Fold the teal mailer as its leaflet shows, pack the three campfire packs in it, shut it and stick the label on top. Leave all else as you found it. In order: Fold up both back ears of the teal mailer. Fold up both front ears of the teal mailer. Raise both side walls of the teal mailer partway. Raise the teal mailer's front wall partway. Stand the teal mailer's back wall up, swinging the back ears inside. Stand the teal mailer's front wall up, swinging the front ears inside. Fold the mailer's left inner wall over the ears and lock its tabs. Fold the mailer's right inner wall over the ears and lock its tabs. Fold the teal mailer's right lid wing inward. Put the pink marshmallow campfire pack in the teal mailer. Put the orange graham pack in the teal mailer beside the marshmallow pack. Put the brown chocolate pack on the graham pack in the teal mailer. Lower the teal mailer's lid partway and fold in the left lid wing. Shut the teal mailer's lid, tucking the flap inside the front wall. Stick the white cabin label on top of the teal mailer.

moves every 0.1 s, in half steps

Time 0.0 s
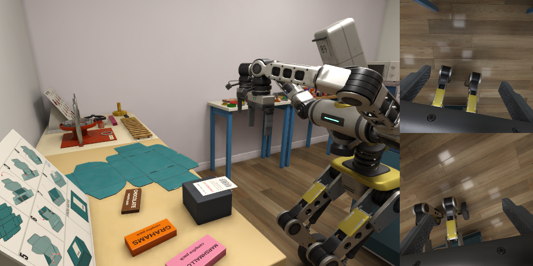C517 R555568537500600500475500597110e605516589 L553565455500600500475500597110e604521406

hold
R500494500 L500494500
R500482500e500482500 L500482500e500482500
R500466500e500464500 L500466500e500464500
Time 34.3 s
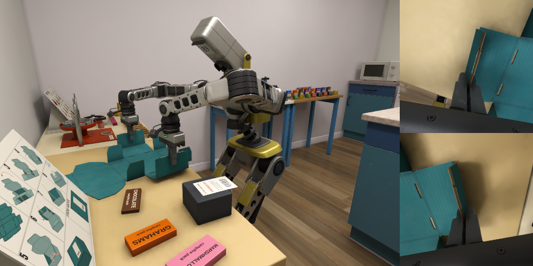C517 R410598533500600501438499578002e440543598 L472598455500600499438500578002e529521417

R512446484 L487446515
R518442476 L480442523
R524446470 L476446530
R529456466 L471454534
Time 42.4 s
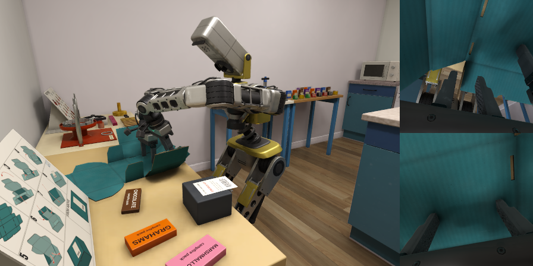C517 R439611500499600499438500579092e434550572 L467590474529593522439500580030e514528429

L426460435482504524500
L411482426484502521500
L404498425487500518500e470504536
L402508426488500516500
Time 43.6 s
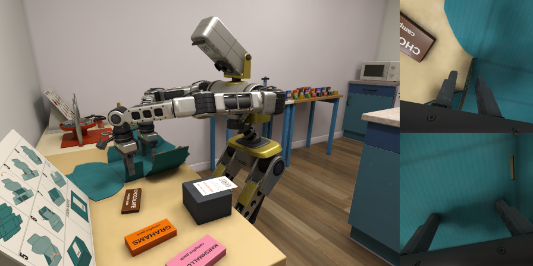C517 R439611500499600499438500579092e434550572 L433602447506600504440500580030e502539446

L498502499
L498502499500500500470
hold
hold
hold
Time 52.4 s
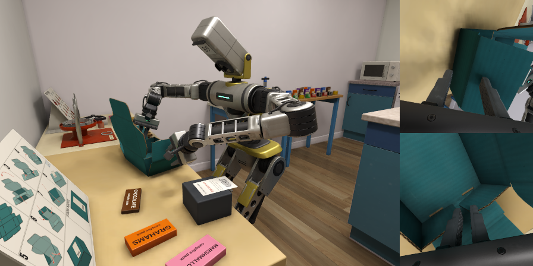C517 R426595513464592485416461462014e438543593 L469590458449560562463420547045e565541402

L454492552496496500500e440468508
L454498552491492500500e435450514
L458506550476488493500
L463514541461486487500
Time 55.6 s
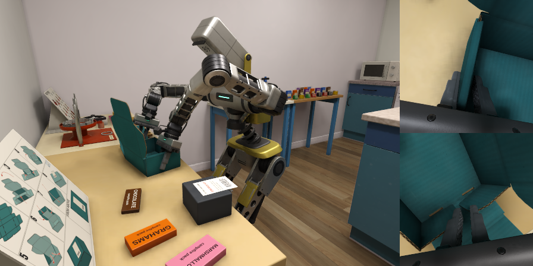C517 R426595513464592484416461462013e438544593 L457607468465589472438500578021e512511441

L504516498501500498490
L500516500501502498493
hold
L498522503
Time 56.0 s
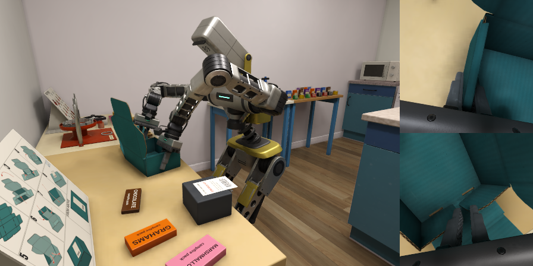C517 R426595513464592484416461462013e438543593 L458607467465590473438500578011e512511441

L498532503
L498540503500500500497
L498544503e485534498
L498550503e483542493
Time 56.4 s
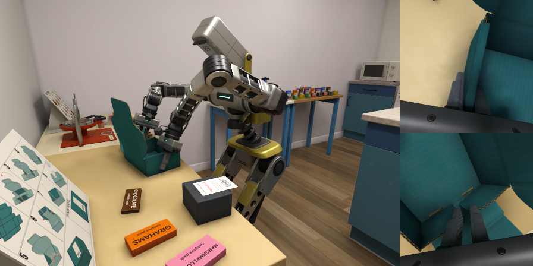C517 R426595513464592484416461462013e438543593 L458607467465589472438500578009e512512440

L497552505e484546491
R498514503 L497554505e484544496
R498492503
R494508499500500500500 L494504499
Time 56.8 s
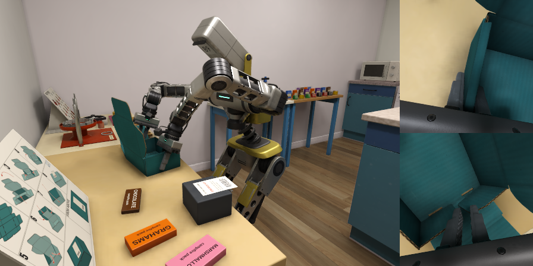C517 R426594513465592485416462462014e438543593 L458608467464589473439500579009e512514438

hold
hold
L499504497498498503496
R500510500
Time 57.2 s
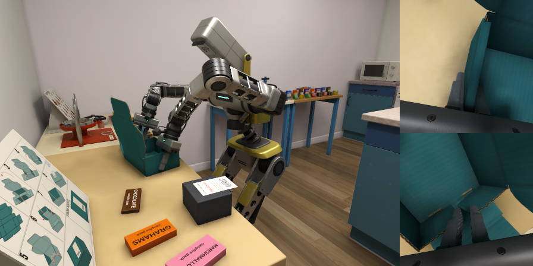C517 R425594513463592484416460462014e438544593 L457608467466590474439500579008e513514438

L501510498496496502510
L503524499
L504540500
L506550501
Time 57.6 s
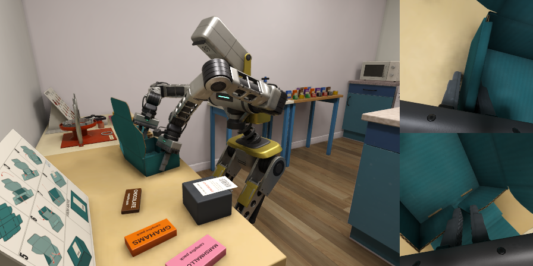C517 R425594512463592484416460462014e437543593 L457608467465590474438499579018e512514438

L507554499496498502500
L507552499495498502500
hold
hold
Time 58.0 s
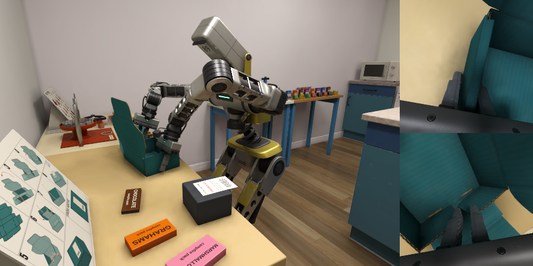C517 R425594512463592484417460462014e437543593 L457609467466591476438497579018e512515437

hold
hold
L505536496
L505524496
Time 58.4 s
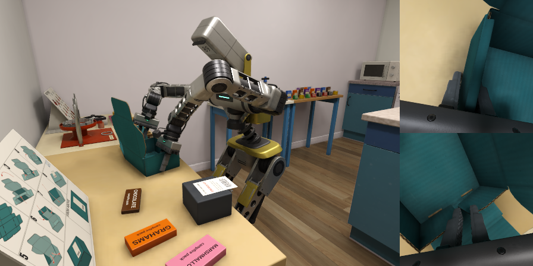C517 R425594512463592484416460462014e438544593 L457609467467591476438498579019e513515437

L505514496
L505508496e489494519
L505508498e490496517
hold
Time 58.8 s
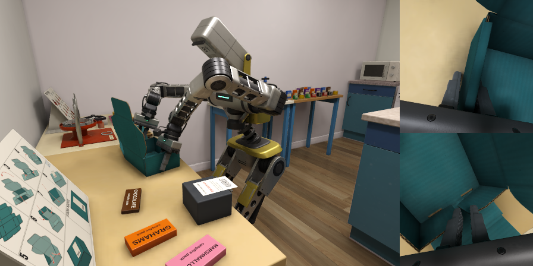C517 R425594512463592484416460462014e437543593 L457608467466590474438499578019e512514438

hold
hold
L500514496496500502488
L498516495
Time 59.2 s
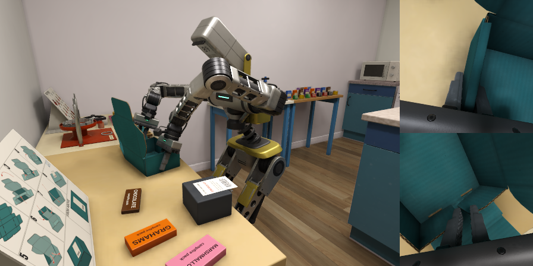C517 R425594512463592484416460462014e437543593 L457608467465590473438499578009e512514438

L497524494
L498534495496500502500
L498540495
L498546495
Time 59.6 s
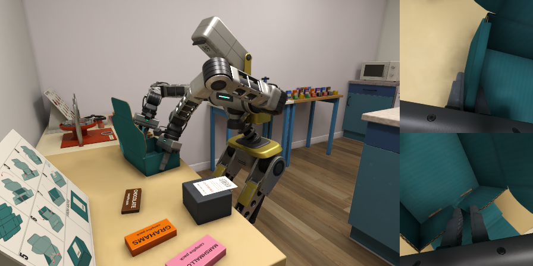C517 R425594512463591484417460462014e438543593 L457608467465590473438499579009e512514438

L498552495
L498554495
L498556495
R495504497501500498500 L497504498501500498500
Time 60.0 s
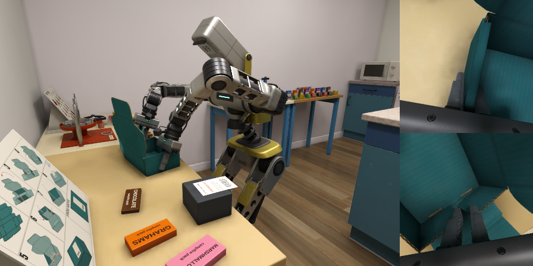C517 R425594512463591484417459462014e438544593 L457608467465590473438500579009e512514438

hold
hold
hold
hold
L501520498499500502509
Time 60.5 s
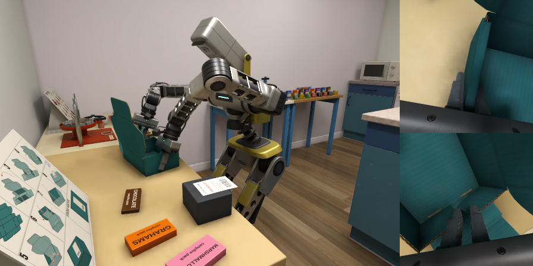C517 R424594512463592484417460462014e437543592 L457608467466590474439500579009e512514438

L501534498498500503500
L502546497
L505552496
L506554494
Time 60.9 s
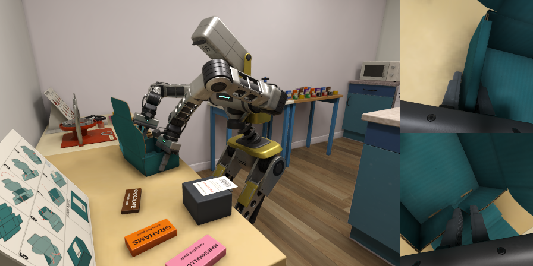C517 R425594512463591484417460462014e437543592 L456609467465591476439498579018e512515437

hold
R497504498 L497504498500500500500
hold
R498502499500500500500
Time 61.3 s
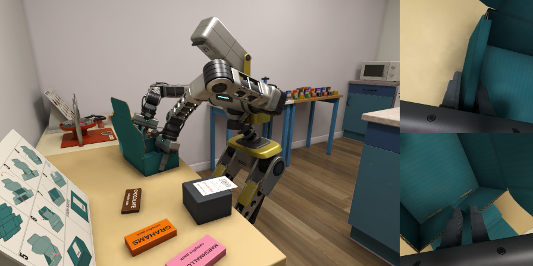C517 R424594512463592484416460462014e437543592 L456608468467592479439496579018e513515436

hold
hold
L501508498
L501506498
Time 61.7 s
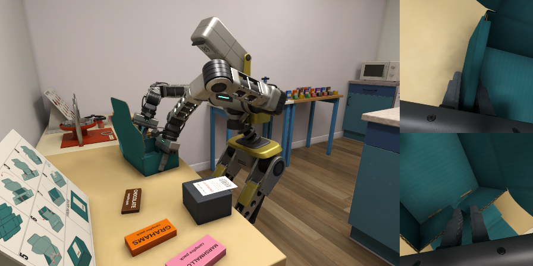C517 R424594512463592484417460462014e437543592 L456608468466591478439497579018e513515437

L501504498
L501502498
hold
L504504498497500501500
L505506496495500502500
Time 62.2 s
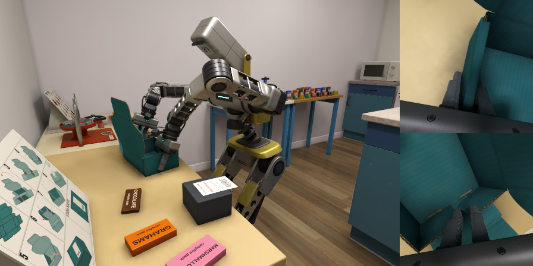C517 R424594512463592484417460462014e437543592 L456608467466591477439497580018e513515437

L507508495493498501500
L509510496493498501500
L507512495
hold
hold
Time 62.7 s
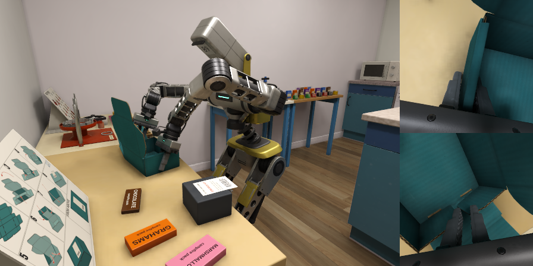C517 R424594512463592484417460462014e437543592 L457608467466590474439500579018e512514438

L503512495497500501491
hold
L501524494
L500534496
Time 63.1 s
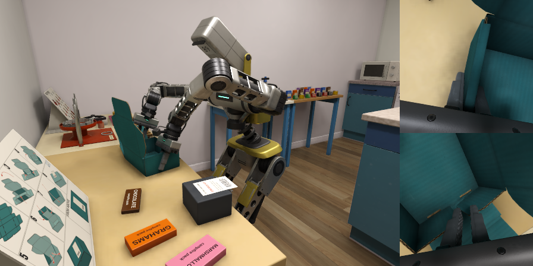C517 R425594512463591484417459462014e437543592 L457608467465590473439500579010e512514438

L500540496
L500546496
L500548496
L500552496
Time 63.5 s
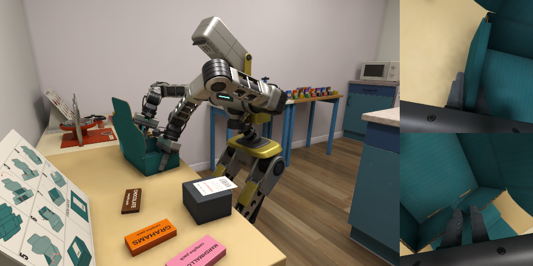C517 R425594512463591484417459462014e437543592 L457608467466590473439500579010e512515438

hold
hold
L497504498500500500500
hold
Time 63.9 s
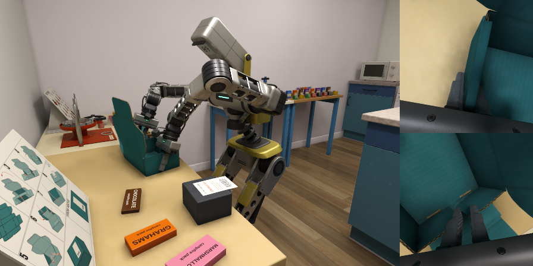C517 R424594512463592484417460462014e437544592 L457609467468591475440500580010e512515438

R498500499
hold
hold
hold
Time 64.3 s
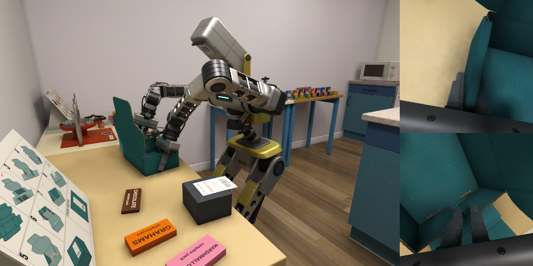C517 R424594512463592484417460462014e437543592 L456609467467591475440500580009e512515437

R503468506500494491531 L499516497
R508436514505490480500 L499526497
R511422525508484465500 L499528497
R514430533510480450500
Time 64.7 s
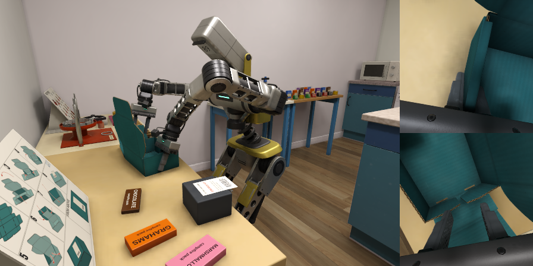C517 R427581516482597485415477453045e438539595 L456609467467591475440500580009e512515437

R507442541505494443500
R498456545501516445500
R485474542502538455500
R477490537502552464500
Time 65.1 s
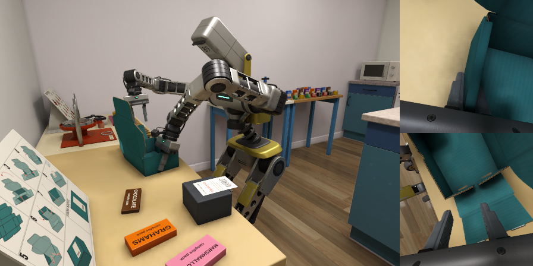C517 R426572525516598486406510468045e440538598 L456609467467591475440500580009e512515437

R472502533503556470500e510498522
R471504532504558472500
R470504529503558474500
R470506529502560476500
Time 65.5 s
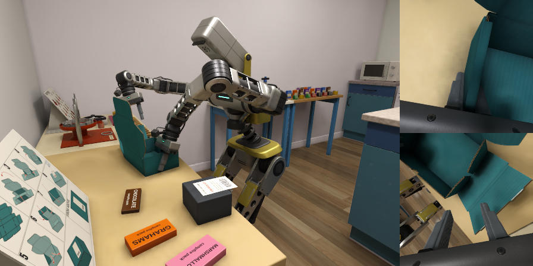C517 R420573532527594478405530510045e442538603 L456609467467591475440500580009e512515437

R468504528502560476500
R468504528503558474500
R468506528501558473500
R465512529500556472500
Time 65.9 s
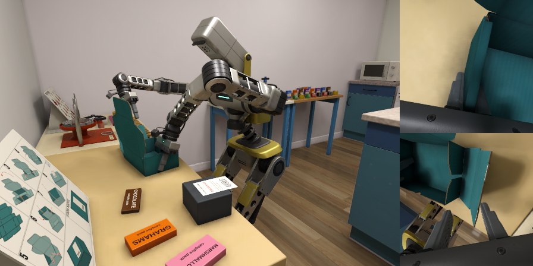C517 R414573538532588465426546548045e444540607 L456609467467591475440500580009e512515437

R460522530496554470500
R454538532489548466500
R452566528477532464500
R455586518466514467500
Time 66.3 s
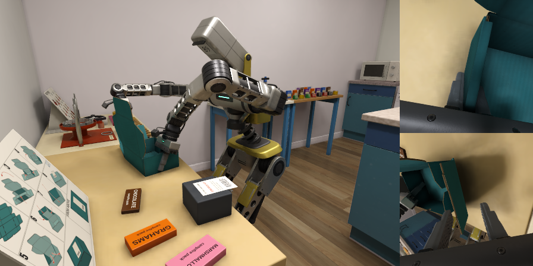C517 R405583545541573445456568559045e446544610 L456609467467591475440500580009e512515437

R477582492470504476500e485532473
R504562465480500486500
R523534451491500495500
R532516447
